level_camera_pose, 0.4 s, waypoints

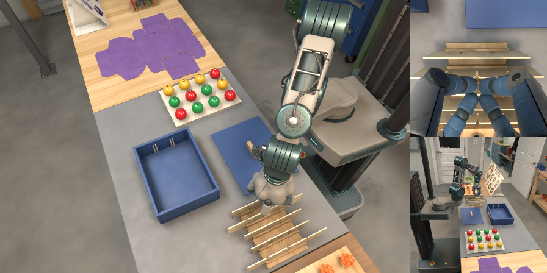R 133 798 326, 0 100 1, 93 1 -36, 11, tips 0 -16 154, 14 0 153, 0 14 153, -14 0 153. Base. Camera 931, -5 82 57, 100 7 0
R533700332500600501593501464011t500500500i500500500m500500500r500500500 B500500500

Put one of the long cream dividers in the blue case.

R535702325500600500593500464026t500493503i509500504m500509504r491500504
